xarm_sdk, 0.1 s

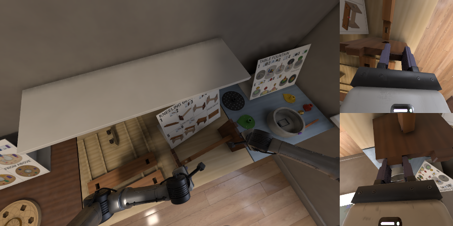R 349 -428 177, 23 -23 -94, 93 34 14, 30. L 209 -81 186, 26 -29 -92, -92 -37 -14, 30. Base. Head -5 66. Camera 219 -5 890, 41 -3 -91, -9 -100 0
right.set_servo_cartesian([348.6, -427.7, 177.2, 171.4, 17.3, 107.8])
right.set_gripper_position(268)
left.set_servo_cartesian([208.9, -80.7, 186.4, -171.1, -21.5, -71.3])
left.set_gripper_position(268)
base.move(0.0, 0.0, 0.0)
head.move(-4.9, 65.9)

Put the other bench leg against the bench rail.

right.set_servo_cartesian([348.8, -428.3, 176.3, 171.5, 17.1, 107.7])
right.set_gripper_position(180)
left.set_servo_cartesian([212.1, -89.0, 185.4, -170.6, -21.6, -71.4])
left.set_gripper_position(180)
